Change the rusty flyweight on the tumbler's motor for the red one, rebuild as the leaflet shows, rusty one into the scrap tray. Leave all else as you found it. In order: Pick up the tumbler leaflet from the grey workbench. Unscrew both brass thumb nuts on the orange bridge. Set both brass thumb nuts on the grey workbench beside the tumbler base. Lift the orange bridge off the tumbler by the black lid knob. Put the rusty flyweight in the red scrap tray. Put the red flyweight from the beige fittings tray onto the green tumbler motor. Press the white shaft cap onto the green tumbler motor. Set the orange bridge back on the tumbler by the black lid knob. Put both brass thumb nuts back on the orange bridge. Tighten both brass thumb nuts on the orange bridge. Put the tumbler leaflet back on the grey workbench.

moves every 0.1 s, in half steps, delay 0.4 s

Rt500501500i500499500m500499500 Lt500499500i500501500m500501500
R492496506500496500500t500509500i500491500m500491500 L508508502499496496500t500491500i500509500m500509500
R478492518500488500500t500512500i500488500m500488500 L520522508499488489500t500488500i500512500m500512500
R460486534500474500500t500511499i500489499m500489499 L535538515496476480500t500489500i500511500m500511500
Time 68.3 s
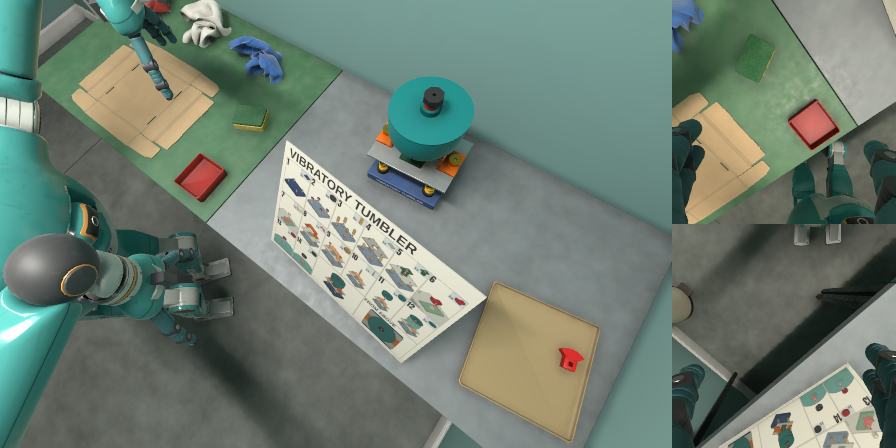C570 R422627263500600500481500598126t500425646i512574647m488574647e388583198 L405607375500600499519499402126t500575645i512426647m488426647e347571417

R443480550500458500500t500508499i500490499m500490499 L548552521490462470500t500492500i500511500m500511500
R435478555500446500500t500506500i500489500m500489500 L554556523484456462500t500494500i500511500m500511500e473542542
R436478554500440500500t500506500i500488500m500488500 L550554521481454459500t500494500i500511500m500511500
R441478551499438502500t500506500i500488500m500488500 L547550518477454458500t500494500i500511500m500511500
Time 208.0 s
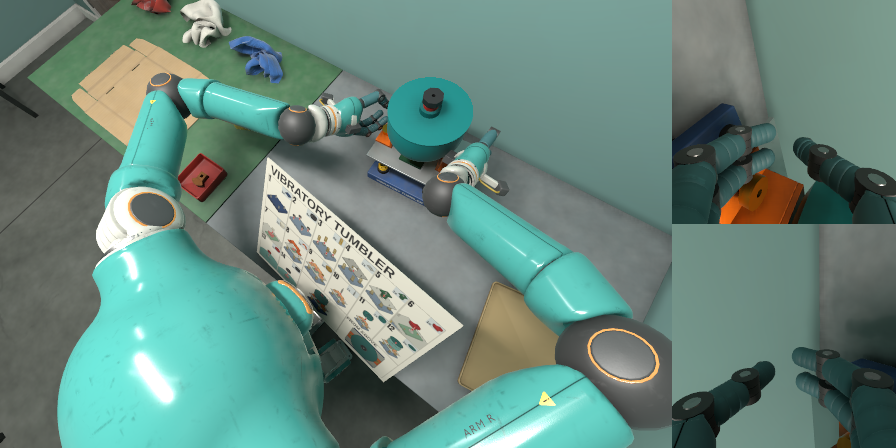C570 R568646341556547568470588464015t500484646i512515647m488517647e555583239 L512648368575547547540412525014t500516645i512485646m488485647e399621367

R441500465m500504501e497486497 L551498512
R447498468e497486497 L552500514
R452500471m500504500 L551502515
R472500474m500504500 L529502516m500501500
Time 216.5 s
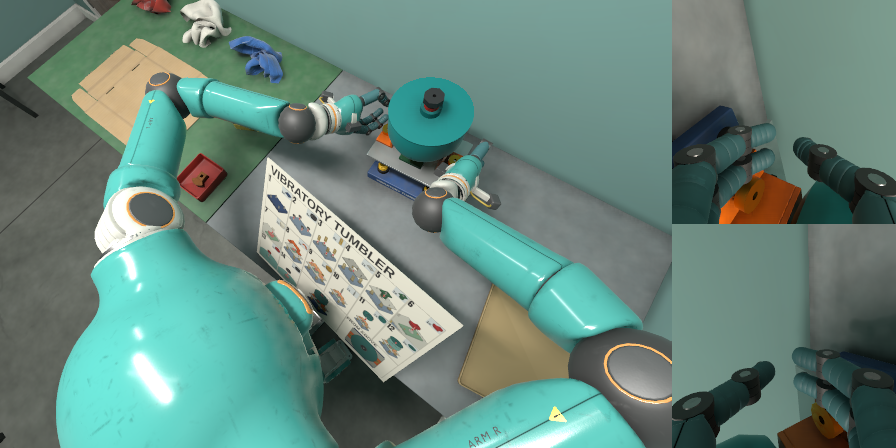C570 R563646334556547568470588464014t500484646i512515647m488515647e557580236 L513647369575547547540412525014t500516645i512485646m488485647e399621367

R455500479 L539500506e534508503
R445502466 L548498512
R440504464m500507501e499488496 L549500514
R444502468m500507501 L553502515
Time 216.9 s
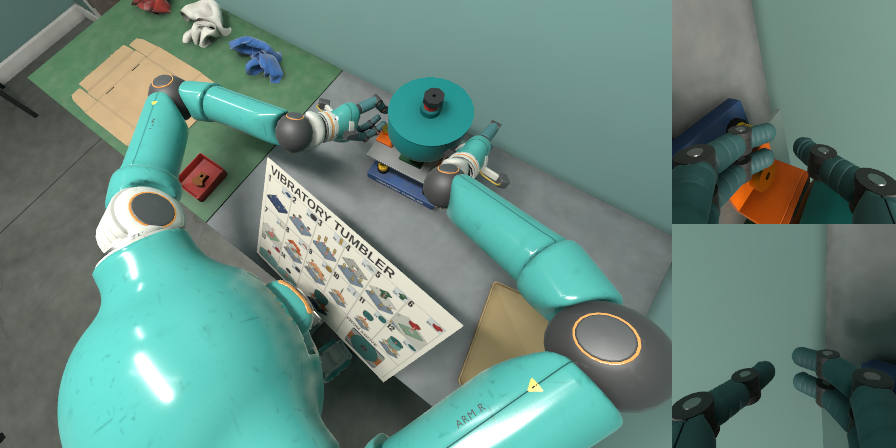C570 R568646343557547567471588464013t500484646i512515647m488514647e554582242 L512648366574547548540412525014t500516645i512485646m488485647e400622367

R451500472m500507501 L551502515
R472502474m500507501 L528502517
R496502484 L501502516
R522504512m500507502e503502497 L470502498m500501500
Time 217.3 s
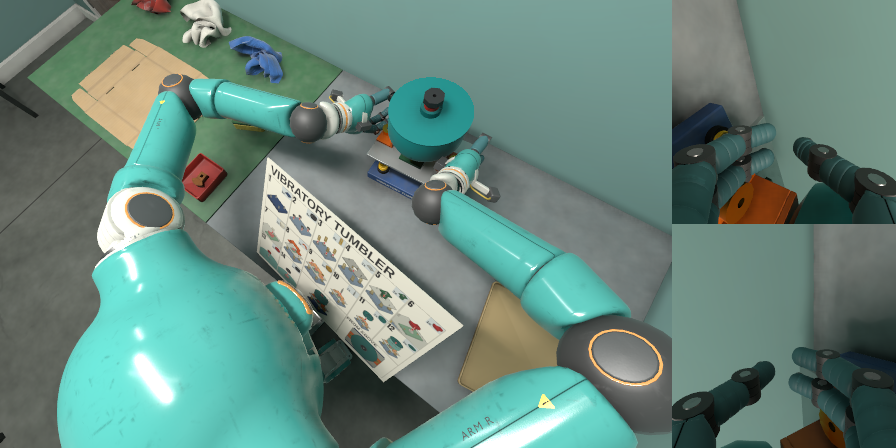C570 R562646336557546567471589463012t500484646i512515647m488512646e555581239 L520648371574548547541412524014t500516645i512485646m488485647e405623368

R540502539m500504501e494506514 L449502476e459490501
R544500552m500499500e491510522 L440502466e453484498
R539498552m500497500e490512524 L444500465m500498500e455486496
R515500541e487510527 L472502466e486500497
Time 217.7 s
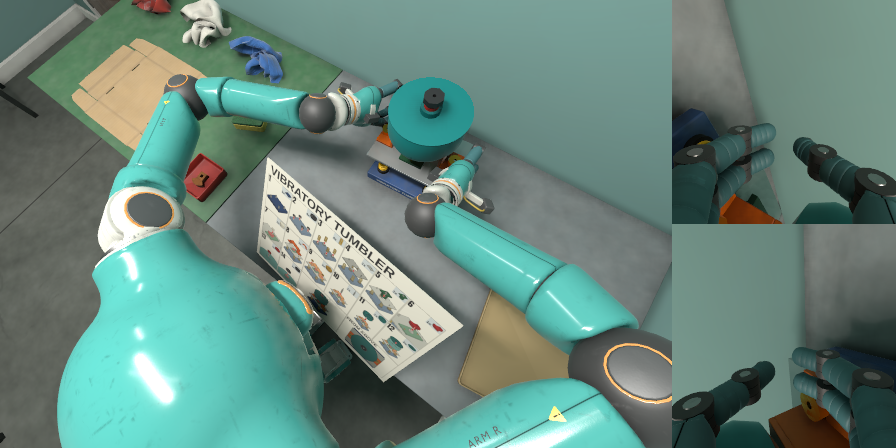C570 R560647331556547568470588464015t500484646i512515647m488517647e557580236 L523648374575548546541412525014t500516645i512485646m488485647e408624367

R487500527 L505502470e517512500
R469500499 L528500492
R455500479m500500499 L541500508
R445502466m500503500 L548498512m500500501
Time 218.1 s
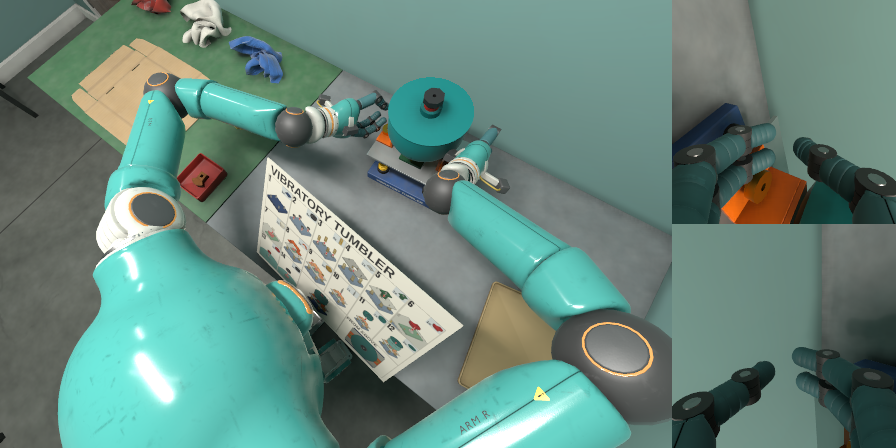C570 R568646342557547568470588464015t500484646i512515647m488517647e555582240 L511648367575547547540412525014t500516645i512485646m488485646e398621367

R440504464m500506501e499488496 L549500514
R444502468m500507501 L555502517
R451500472m500507501 L552502516
R469500474m500507501 L528504517
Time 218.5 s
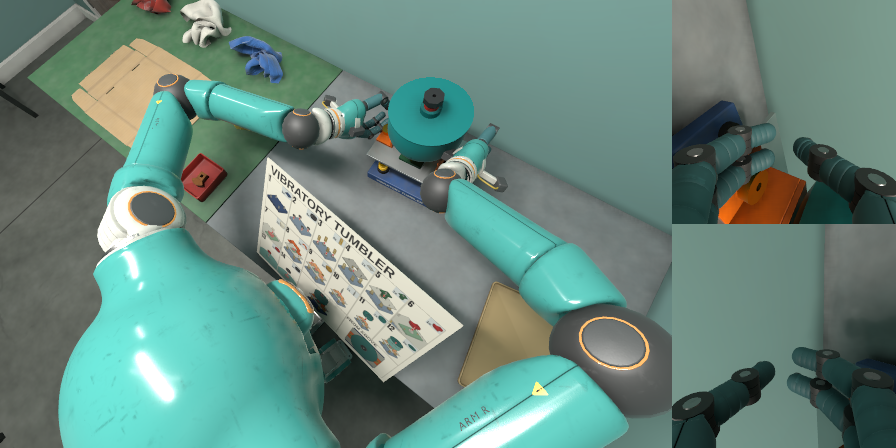C570 R566646340557546567471589464011t500484646i512515647m488509645e554582241 L516648368574548548541412525014t500516645i512485646m488485646e402623367

R496500484m500508502 L501502516
R524502510e501502499 L470502498
R540502539m500506502e496506513 L451502478e459488501
R546500553m500501500e491512522 L440502466e452484499
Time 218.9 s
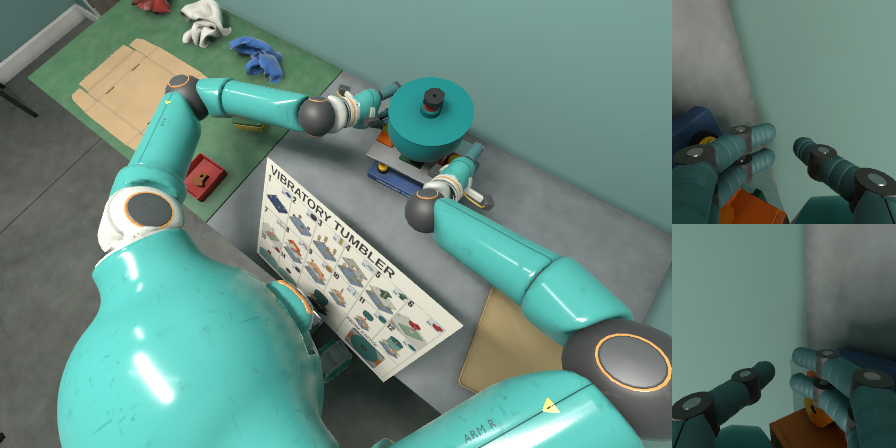C570 R559646332557547567471588463012t500484646i512515647m488512645e556580238 L524648373575548546542412524014t500516645i512485646m488485647e408624367

R540500553m500497500e490514524 L443502464m500498501e456486498
R515500541m500496499e488510525 L472500466m500499500e486500497
R485500525e487504524 L506500472e517512500
R469498499m500498499e494498508 L528500492
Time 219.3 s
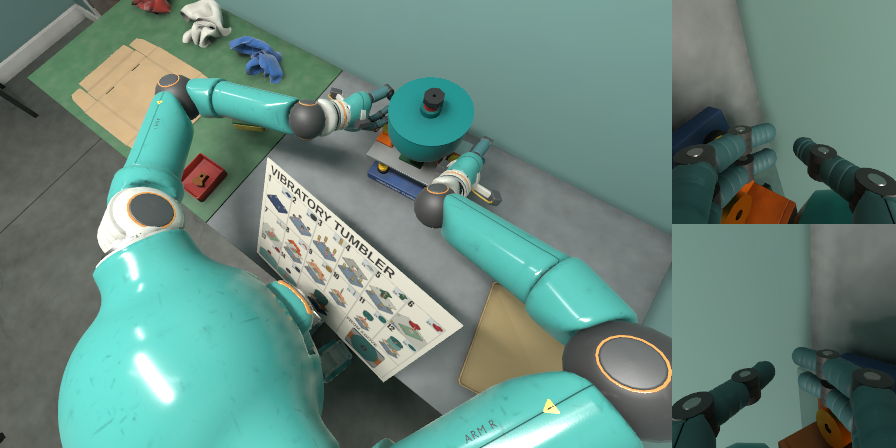C570 R564647337556547568470588464016t500484646i512515647m488519647e556580237 L517648371575547546540412525013t500516645i512485646m488486647e403623367

R455500479m500499500e500494497 L541500508
R445500466e500490494 L549498514
R441500465m500505501e500490494 L551500515
R445500469m500505501e499492499 L555502517
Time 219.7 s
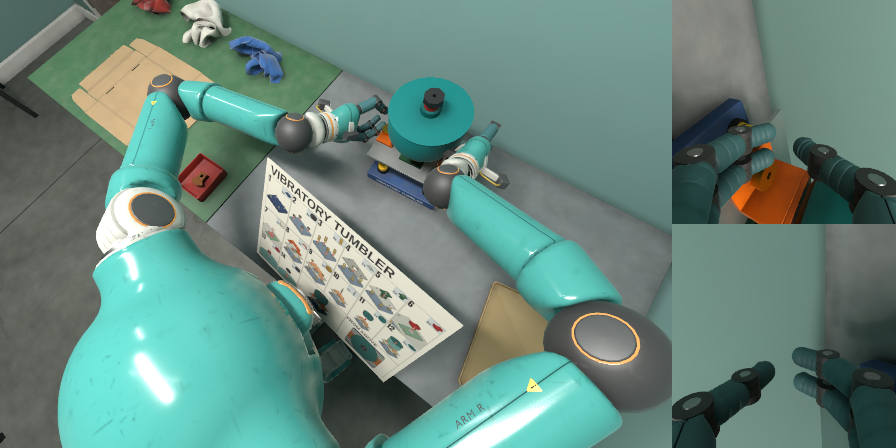C570 R568647343557547567470588464013t500484646i512515647m488514646e554582242 L512648366574547548540412525014t500516645i512485646m488485646e400622367

R450500471m500505501e499494499 L551504515
R469498474m500506501e503490489 L528502517
R493496481m500507501 L500502514
R511496497 L456498492
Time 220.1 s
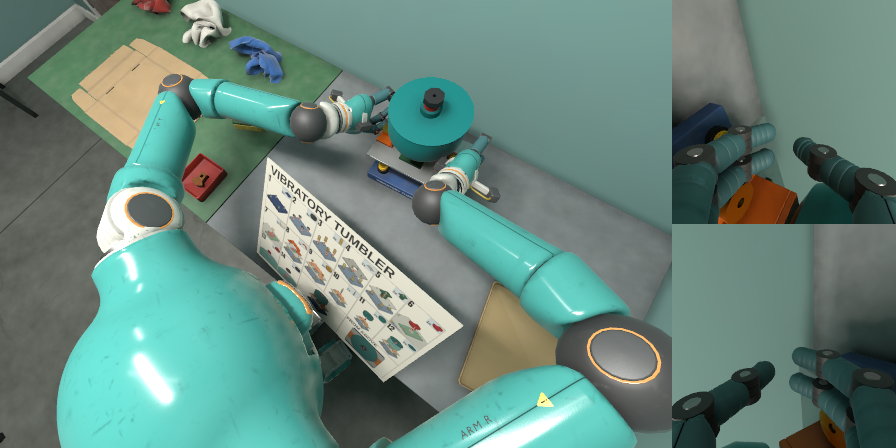C570 R562647336557546568471589463012t500484646i512515647m488511646e555580239 L520648371574548547541412524014t500516645i512485646m488485646e405623367

R521498510 L428498469
R517494512m500499500 L447496474
Rm500497500 L482498490
R503500500
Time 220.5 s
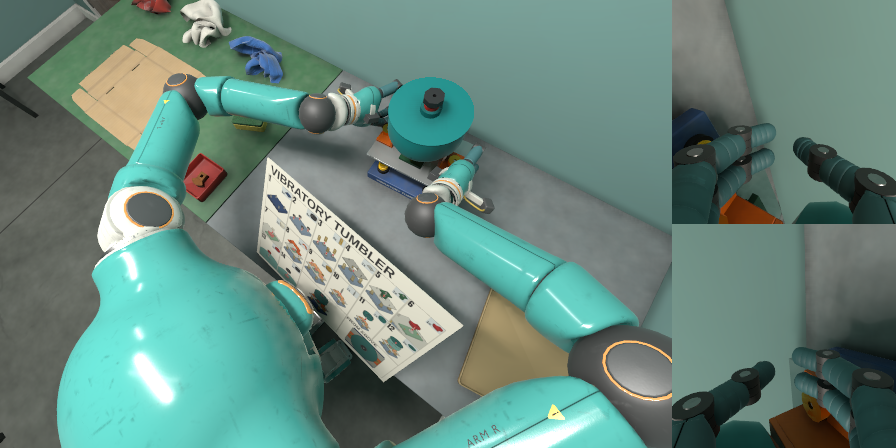C570 R559647331556547568470588464015t500484646i512515647m488517647e556579236 L522648374575548546541412525014t500516645i512485646m488486646e408623368

hold
hold
hold
R526504536e494510517 L489504491
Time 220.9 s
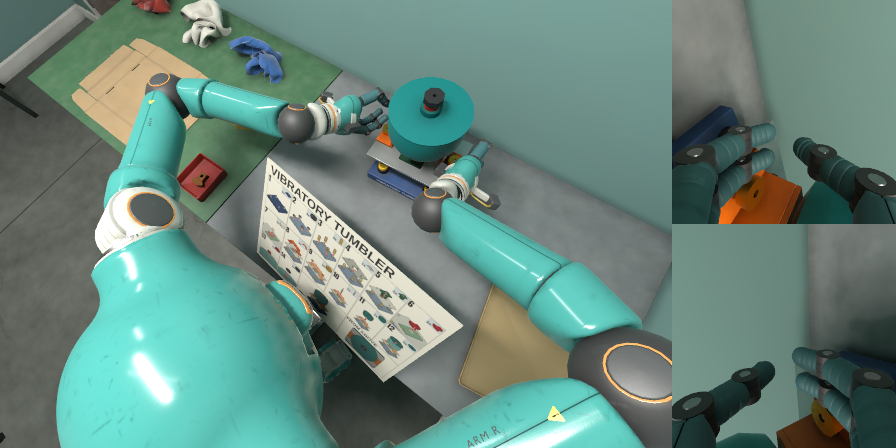C570 R562646333556547568470588464015t500484646i512515647m488516647e556579236 L513648369575547547540412525014t500516645i512485646m488485647e399621367

R548508567e485520537 L479506481
R524506560e482514536 L491506476
R490498532 L512500475
R467502501 L527502491
R455502482 L541498505e534506503
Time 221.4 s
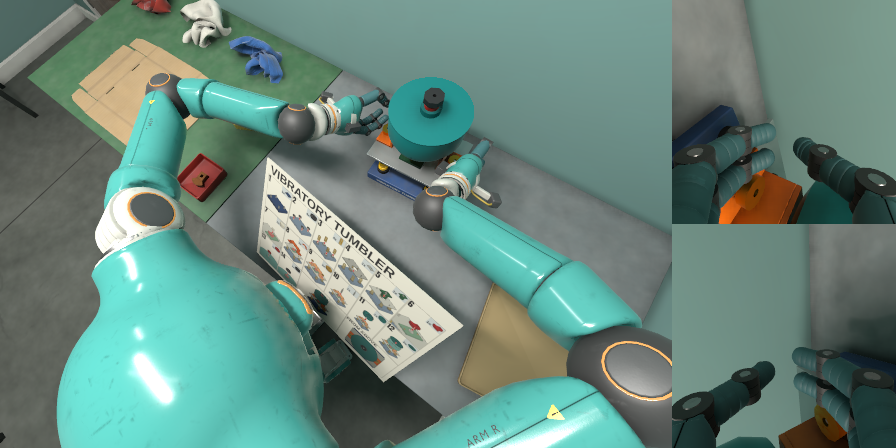C570 R564646336557547568470588464014t500484646i512515647m488515647e556580237 L513648369575547547540412525014t500516645i512485646m488485647e399621367

R445502472m500503500 L549498514
R437502466m500507501 L551500512
R437504463m500510501e496490501 L554502512
R445504469m500511502e496490501 L551504515
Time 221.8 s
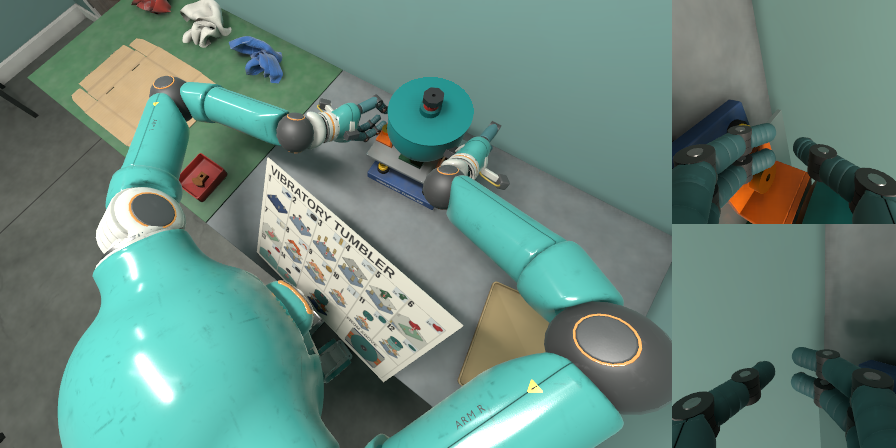C570 R568646342557547567471588463013t500484646i512515647m488512646e554582241 L513648366574548548541412525014t500516645i512485646m488485646e401623367

R465510472m500515503e501498496 L529504516m500499501
R505512476m500519505e507502487 L504504516
R535514502m500521505e506508494 L475502500
R543508536m500517504e497510511 L451502478m500498501
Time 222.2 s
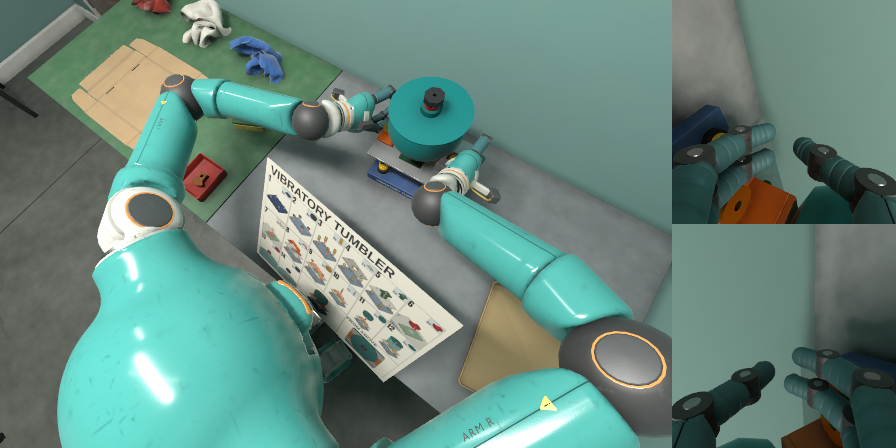C570 R562645335557546568472589464009t500484646i512515647m488506644e555580238 L521648371574548547542412524014t500516645i512485646m488486646e407624368

R541502554m500502501e491512522 L437504466
R537498556m500495500e490512524 L441502465m500496501
R515500541m500492499e488512525 L472500466m500499500
R485500525m500493499e487506524 L506498472
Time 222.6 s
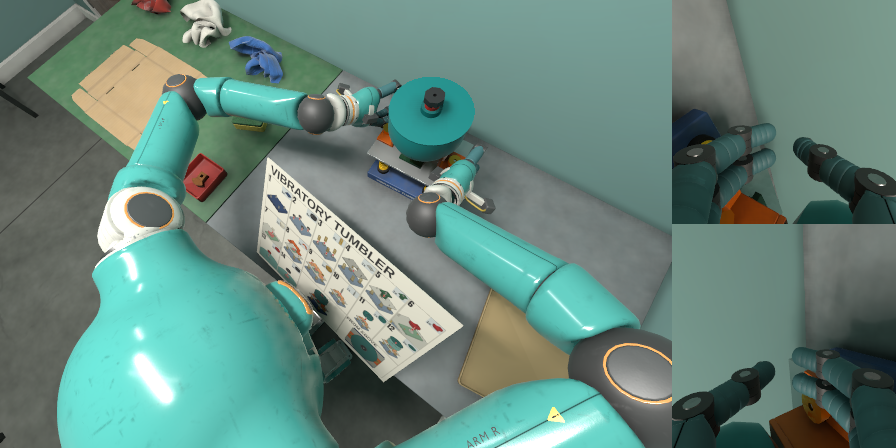C570 R561646332556547568470588464016t500484646i512515647m488518647e556579236 L522648373575548546541412525013t500516645i512485646m488486647e406623367

R467500501m500495499e491496511 L528498492m500501499
R455500482m500497499 L541500505
R447500471 L551498512
R440506464m500505501 L552500514
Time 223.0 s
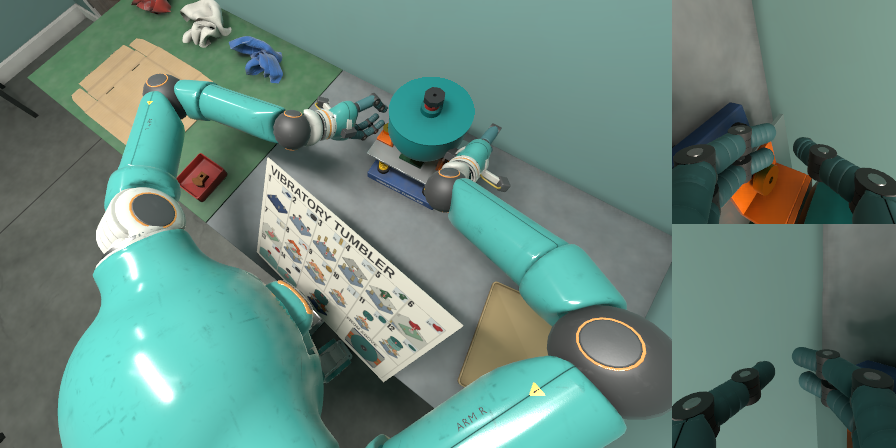C570 R569647343557547567470588464016t500484646i512515647m488518647e554582241 L511649366575547547540412525014t500516645i512485646m488484647e398622367

R436510462m500511502 L555502514
R458512462m500515504e500494497 L551504515m500500501
R492512463m500518504e506494489 L531504520e517504500
R519512471m500520505 L504504518m500499501e493494501
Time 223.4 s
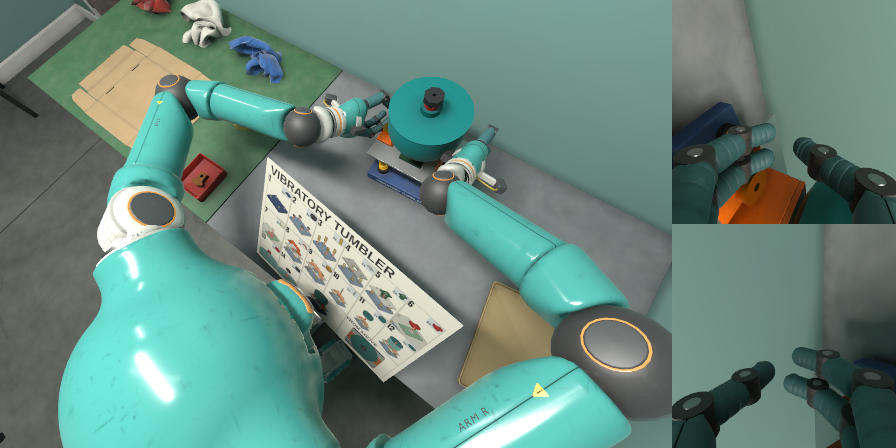C570 R566645340557546568472589464009t500484646i512515647m488505644e555580240 L516648369574548548541412525014t500516645i512485646m488485646e404623367

R538512499m500522505 L473502498m500498501e472492499
R543508536m500518504 L449502476e459492498
R543500556m500505501 L438502468e451488498
R537502553m500499500 L443502467m500497501e458488496
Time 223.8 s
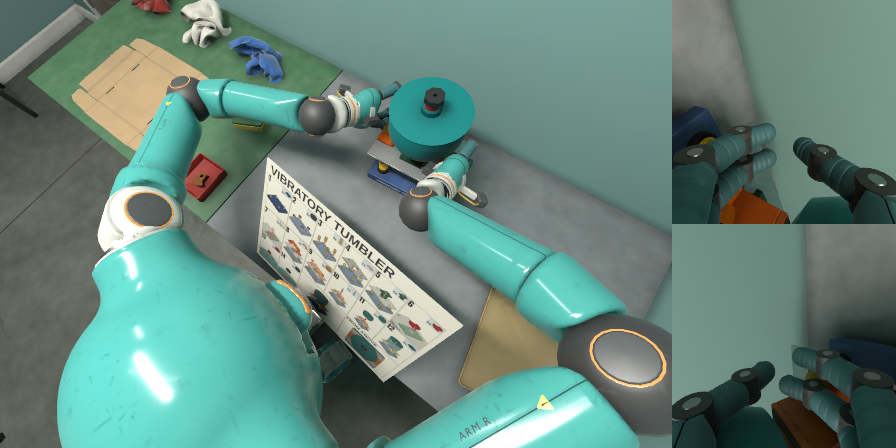C570 R557645333556547569470588464008t500484646i512515647m488503643e555579238 L523648373575548546541412524013t500516645i512485646m488487646e408624368

R513498540m500496500 L472498466m500499500e486500497
R485500525m500495499 L506500472e517514500
R467502501m500495499 L528502492e532516502
R455502482m500496499 L542500506e535514502
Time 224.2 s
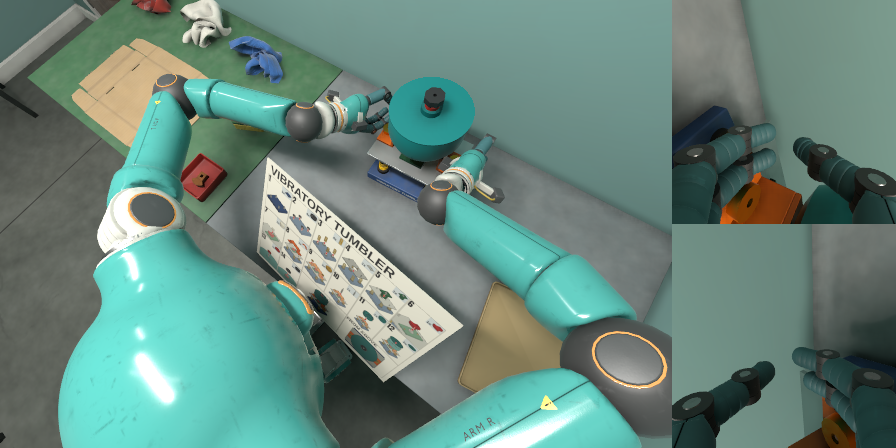C570 R566647338556547568470588464018t500484646i512515647m488524648e555581239 L515649370575547546540412525014t500516645i512485646m488486647e401622367

R447502471 L551498512e540514501
R438504462 L551500512e541514499
R434508458m500510502 L554502512e544518499
R447512462m500515503 L551504515e540516498
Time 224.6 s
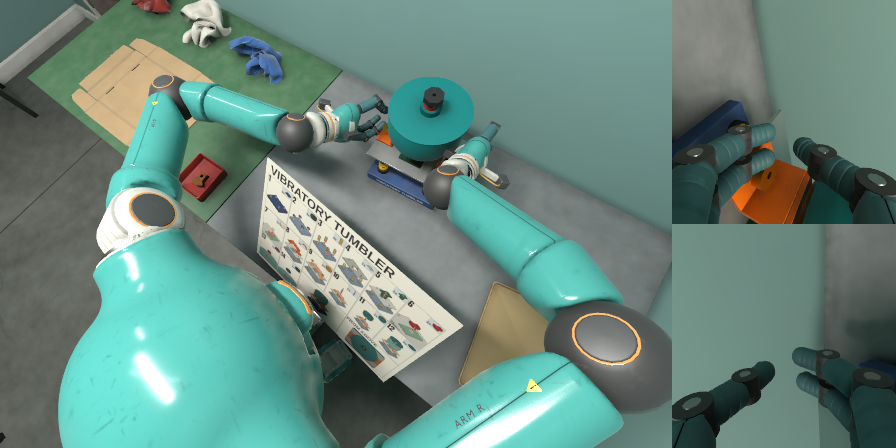C570 R568647343557547567471588463014t500484646i512515647m488515647e554581242 L513649366574548548540412525014t500516645i512485646m488485646e401623367

R495514460m500518504 L528504526
R526514461m500521505 L497504531
R536520471m500522505 L462510515
R527514493m500509502 L438516493m500497501
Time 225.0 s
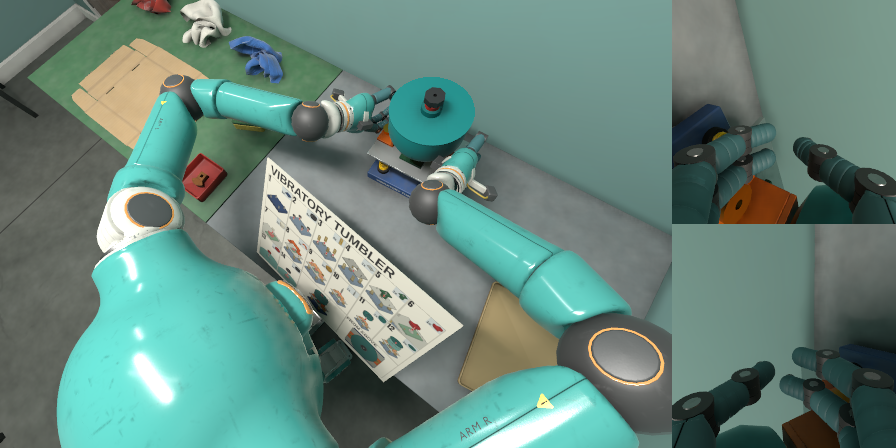C570 R559645336556547569471588464008t500484646i512515647m488503643e554579239 L520648371574548547541412524014t500516645i512485646m488486646e407624367

R517514503m500497500 L441516482
R510512504m500493499 L459512481m500499500e466490497
R506508503m500494499 L482506487
Rm500496499 Lm500501499
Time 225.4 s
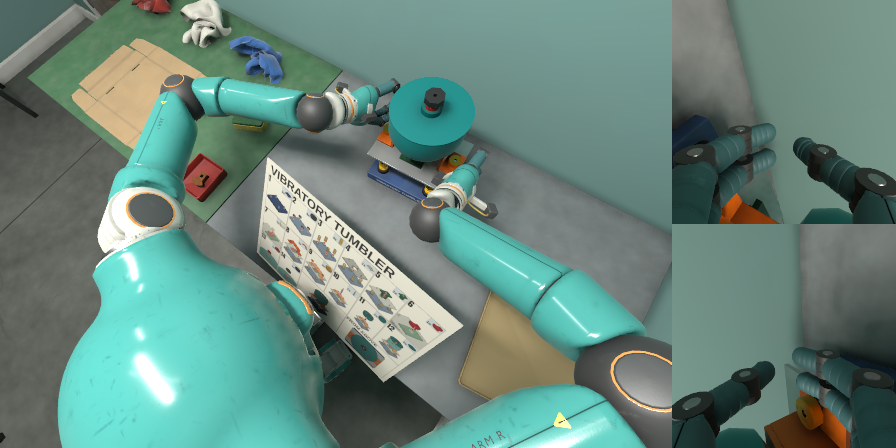C570 R562648329556547568469588464017t500484646i512515647m488520647e557580234 L520649375575548546541412525013t500516645i512485646m488486646e404623367

Lm500501500
hold
hold
hold
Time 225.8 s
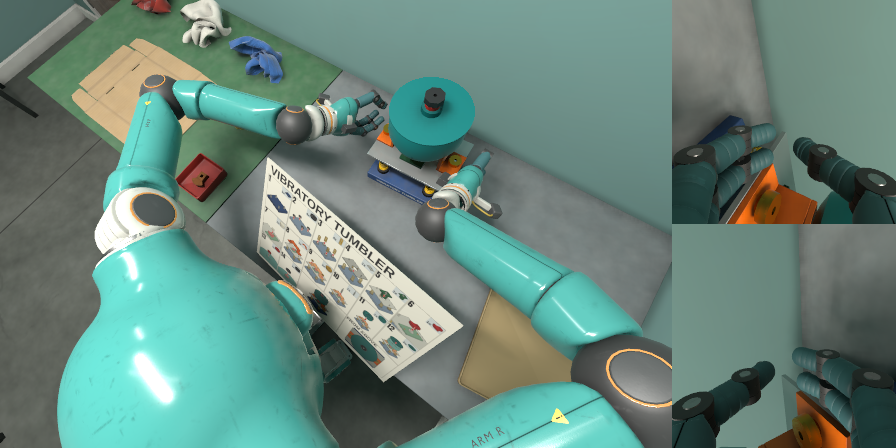C570 R564650330556547568470588464015t500484646i512515647m488517647e558582234 L511652372575547547540412525014t500516645i512485646m488484647e396621367

L500502500
R500502500
L500502500
L500502500
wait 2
R508498509500502500500e494494508 L499496499500502500500
R517494520 L497492494
R525488532500504500500 L496488493500504500500
R528484537500504500500 L499486490500506500500
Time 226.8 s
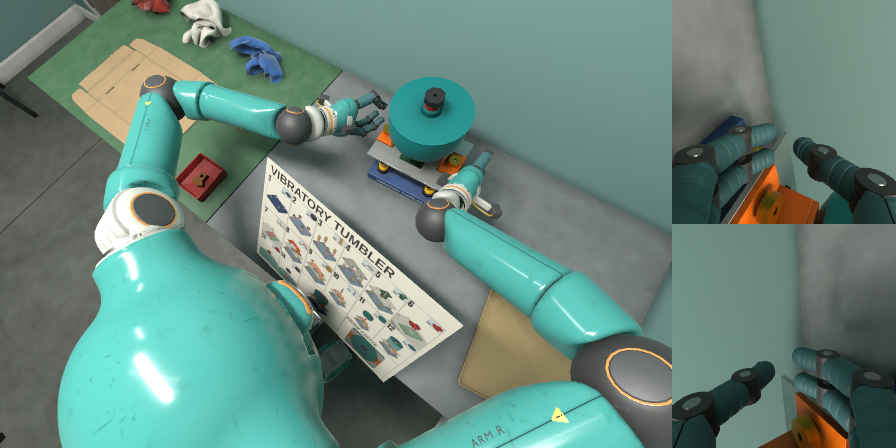C570 R564650330556547568470588464014t500484646i512515647m488515646e558582234 L511652372575547547540412525014t500516645i512485646m488485647e396622367

R516490537500504500500 L503490486
R499496531 L509494478500502500500
R484498529e481498529 L515498469
R474500525 L520500469
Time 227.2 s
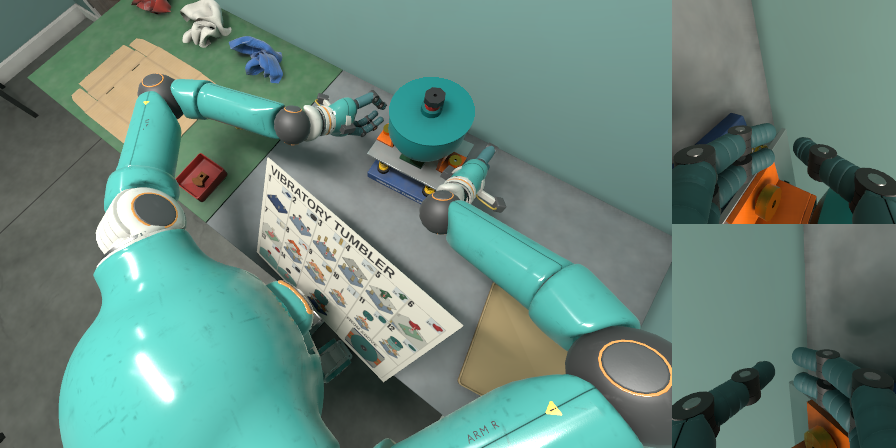C570 R567649334558547567469588464014t500484646i512515647m488515646e557581237 L510650371576547545540412524014t500516645i512485646m488485647e395620367

R467500504 L528500489
R454500484 L542500501
R444500474 L552500505497504497500
R441500471m500503501e494488503 L556504510e545514501
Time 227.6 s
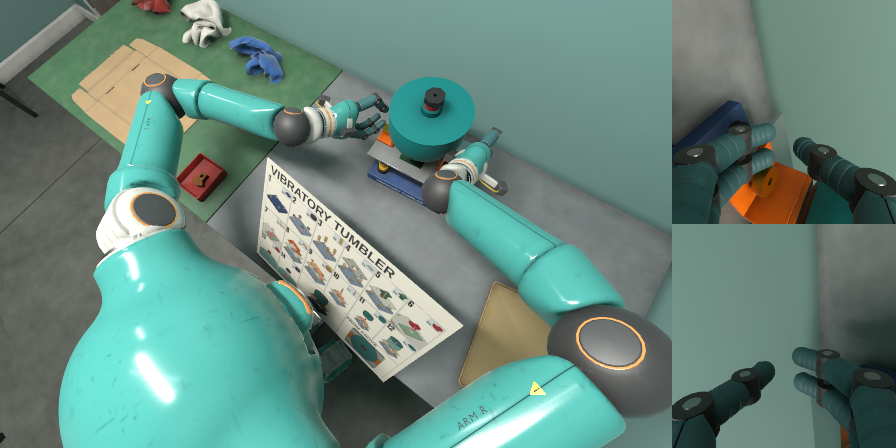C570 R568648341559547565468588465014t500484646i512515647m488515646e554582242 L512649366576547544541412524014t500516645i512485646m488485647e398622367

R443500472m500505501 L558506508m500498500
R447500471 L552504508m500496501
R468500473m500507502 L529504513
R498500480m500508502 L503506514
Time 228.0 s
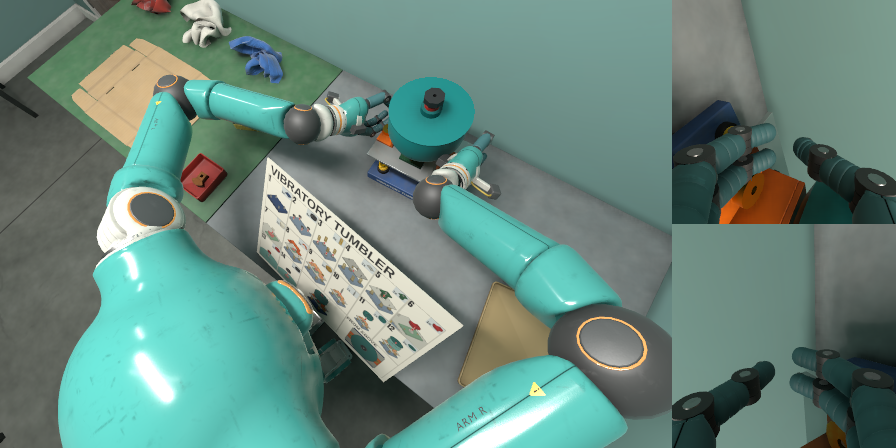C570 R564647338559546566470589464012t500484646i512515647m488511646e554581241 L518648369576548545542412522013t500516645i512485646m488487646e403623367

R523502506m500508502e503500494 L469506502m500497501
R542502535e497506508 L445506481
R547502552e493510518 L437506469
R544502552m500499500e491514522 L440506466m500495501
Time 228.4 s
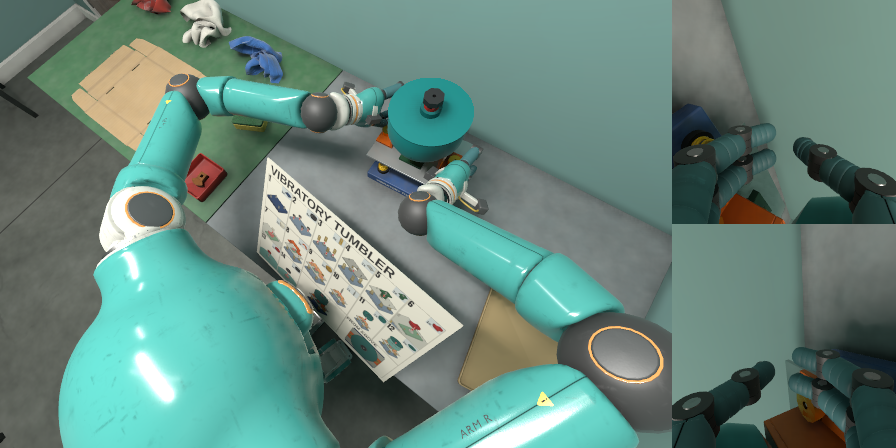C570 R558647331559547566470589465012t500484646i512515647m488512646e555579238 L526648373577548542543412522014t500516645i512485646m488486646e409624368

R515498541m500497499 L471502464
R484500527m500496499 L505500468m500500501
R467500504 L529500486m500502500
R455500485 L542500501e538510502
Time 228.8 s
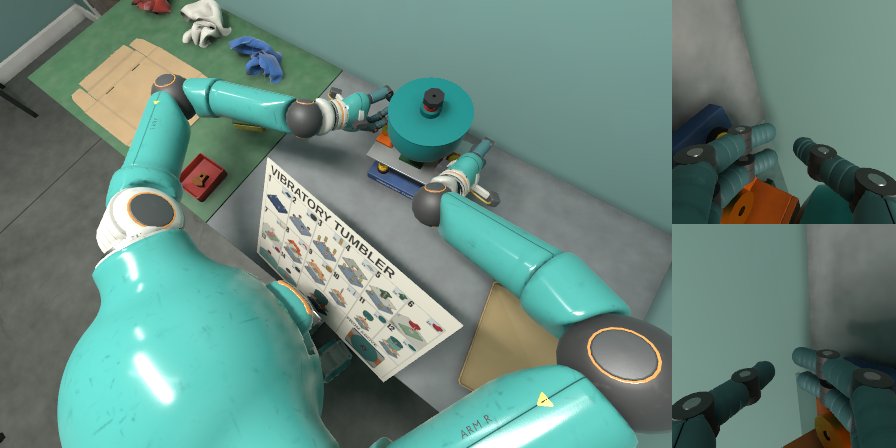C570 R565648336559547566468588465016t500484646i512515647m488519648e555580239 L516649370577547543541412523013t500516645i512485646m488487646e400622367

R445500475 L555502508e544512502
R441500471m500503500 L559504510
R444500471e494488503 L561506508
R447500471m500506501e493488504 L555506508
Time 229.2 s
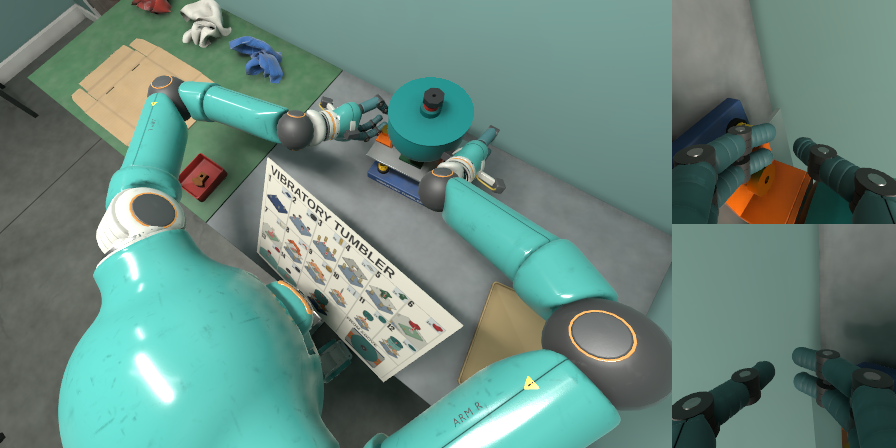C570 R567647341559547565470588464014t500484646i512515647m488514647e553582242 L513649366575548545542412523015t500516645i512485646m488484647e400623367

R468500473m500507502 L531506512m500497501
R496500479m500508502 L504506513
R523500506m500508502 L470504501m500497501
R542502535m500508501e497506508 L447504482
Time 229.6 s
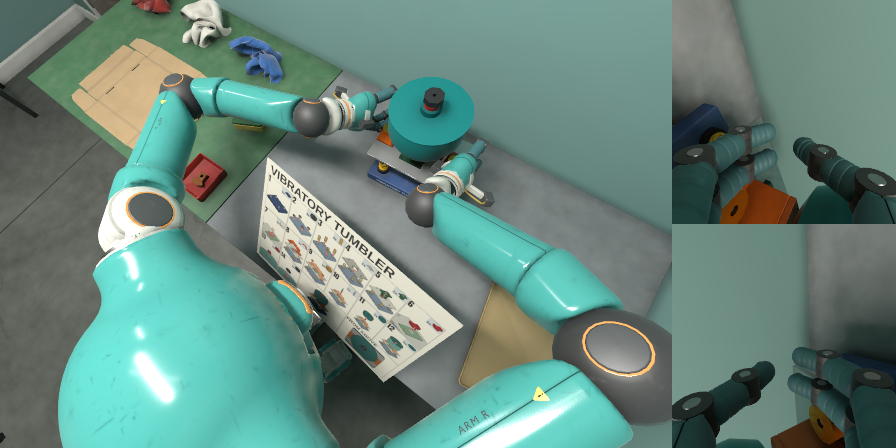C570 R561647334560546565470589464012t500484646i512515647m488510645e554580240 L522648372576548544543412522013t500516645i512485646m488488646e406623368

R547500552m500502500 L437506469m500496501
R543500550m500499500 L440506466m500495501
R513502540m500497500 L471502464
R484500527 L506498469m500499500e518508502
